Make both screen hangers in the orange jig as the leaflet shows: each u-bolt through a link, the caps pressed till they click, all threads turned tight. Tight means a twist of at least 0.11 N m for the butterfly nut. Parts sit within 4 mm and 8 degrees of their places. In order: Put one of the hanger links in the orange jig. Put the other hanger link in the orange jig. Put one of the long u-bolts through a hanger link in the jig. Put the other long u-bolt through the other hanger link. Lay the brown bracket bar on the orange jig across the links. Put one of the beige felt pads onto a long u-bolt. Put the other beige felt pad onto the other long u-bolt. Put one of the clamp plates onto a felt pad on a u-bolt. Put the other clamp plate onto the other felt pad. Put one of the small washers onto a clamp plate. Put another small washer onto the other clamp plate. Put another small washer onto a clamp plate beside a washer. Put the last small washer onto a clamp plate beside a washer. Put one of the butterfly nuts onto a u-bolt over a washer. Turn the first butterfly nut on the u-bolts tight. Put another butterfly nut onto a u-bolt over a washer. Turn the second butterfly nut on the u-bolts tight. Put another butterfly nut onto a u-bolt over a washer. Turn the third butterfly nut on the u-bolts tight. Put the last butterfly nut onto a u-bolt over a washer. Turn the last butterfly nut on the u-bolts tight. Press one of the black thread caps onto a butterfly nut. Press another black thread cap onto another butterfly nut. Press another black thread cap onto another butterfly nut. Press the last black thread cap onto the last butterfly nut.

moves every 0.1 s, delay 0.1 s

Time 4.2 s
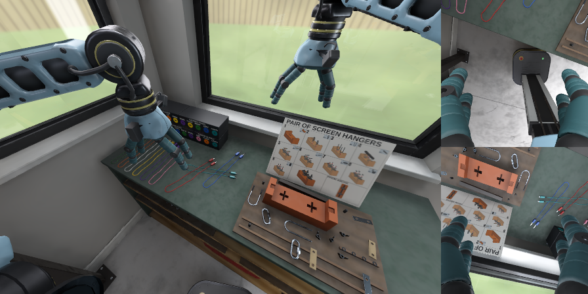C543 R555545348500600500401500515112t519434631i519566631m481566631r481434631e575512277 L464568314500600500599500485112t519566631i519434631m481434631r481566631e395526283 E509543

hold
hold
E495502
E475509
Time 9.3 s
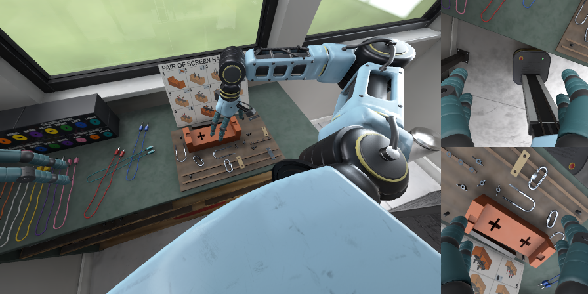C559 R507607341499600501439500420112t519434631i519566631m481566631r481434631e583547330 L415563266500600500580500560112t519566631i519434631m481434631r481566631e388522196 E464558

R501500498499500499500
hold
hold
hold
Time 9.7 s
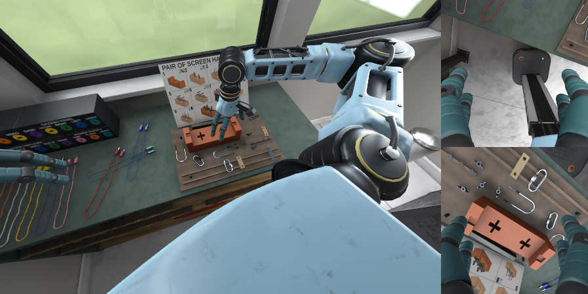C559 R508607341500600500439500420112t519434631i519566631m481566631r481434631e583547330 L415563266500600500580500560112t519566631i519434631m481434631r481566631e388522196 E464558

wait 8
R495502501t500509500i500491500m500491500r500509500
R489506502t500512500i500488500m500488500r500512500
R484509504t500511500i500489500m500489500r500511500
R481511505t500511499i500489499m500489499r500511499
R480512505t500511500i500489500m500489500r500511500
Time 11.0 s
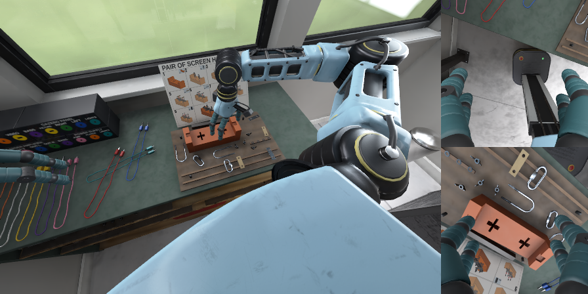C559 R505609342500600500439500420095t519445631i519556632m481556632r481444632e580546332 L415563266500600500580500560112t519566631i519434631m481434631r481566631e388522196 E464558

R479512505t500511495i500489497m500489497r500511497
R480512504t500511489i500488490m500488490r500512490
R482510504t500507497i500492499m500492499r500508499
R488507503t500514497i500477498m500477498r500523498
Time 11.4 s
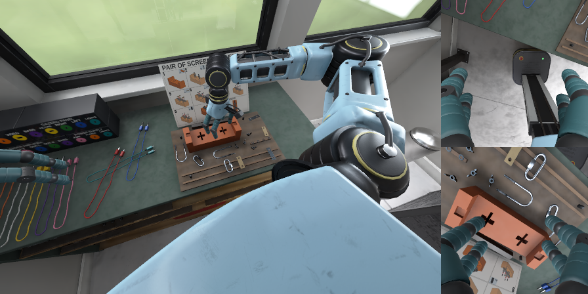C559 R499612343501600499439500420069t519458627i519543629m481543629r481457629e574547335 L415563266500600500580500559112t519566631i519434631m481434631r481566631e389522196 E464558

R493504501t500502498i500496497m500496497r500504497
Rt500509496i500484495m500484495r500516495
Rt500514494i500478490m500478490r500522490
Rt500498500i500505500m500505500r500495500
